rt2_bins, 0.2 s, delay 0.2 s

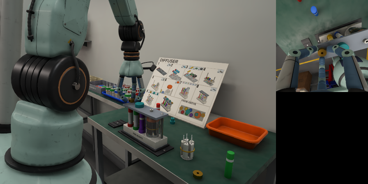R 296 136 143, 0 0 -100, -78 -63 -1, 33, tips 0 -25 147, 21 12 147, -21 12 147. Base. Camera -169 -441 360, 63 73 -25, 76 -65 0

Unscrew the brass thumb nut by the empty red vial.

0 127 127 128 128 128 138 215 128 132 128 124 126 128 132 126 128 128 128 128
